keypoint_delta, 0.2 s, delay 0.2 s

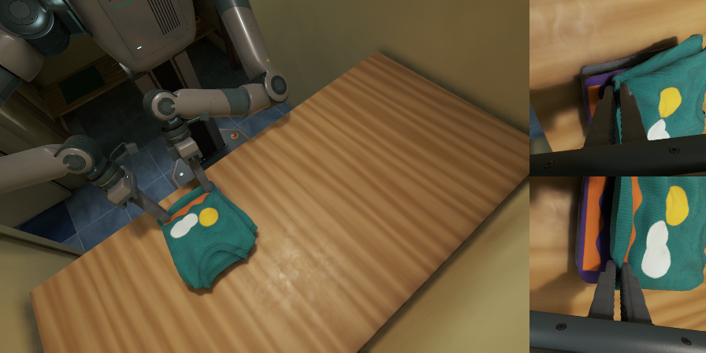R -359 659 249, 41 87 -26, 50 -46 -73, 8. L -247 660 337, 19 89 -42, 55 -45 -70, 8. Base. Camera 1540, -10 87 48, 99 11 0

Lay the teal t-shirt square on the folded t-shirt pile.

R514500483498502503502498496 L514500483503498497498502504 B481500500
